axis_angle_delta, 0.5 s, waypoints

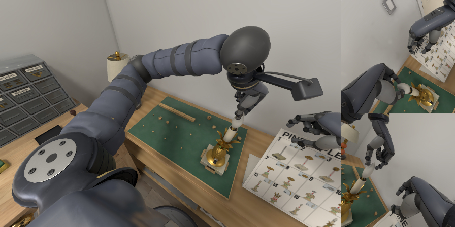R 498 -97 328, 36 34 -87, 63 60 49, 17, tips 15 25 125, 15 69 125, 6 43 74, -10 40 66, -21 39 59. L 458 43 347, 1 0 -100, -94 34 -1, 9, tips 15 -30 124, 15 -64 126, 7 -44 71, -10 -41 65, -21 -40 58. Base. Camera 113 51 613, 55 44 -71, 63 -78 0

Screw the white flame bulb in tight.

right position: 0.0 0.0 0.0; thumb: 0.0 0.0 0.0; index: 0.0 0.0 0.0; middle: 0.0 0.0 -0.1; ring: 0.0 0.0 0.0; little: 0.0 0.0 0.0
left position: 0.0 0.0 0.0; rotation: 0.10 0.99 -0.05 0.7; gripper: 0.0; thumb: -0.3 -1.2 -0.2; index: 0.2 1.1 -0.2; middle: 0.0 0.0 -0.1; ring: 0.0 0.0 0.0; little: 0.0 0.0 0.0
base: 0.0 0.0 0.0
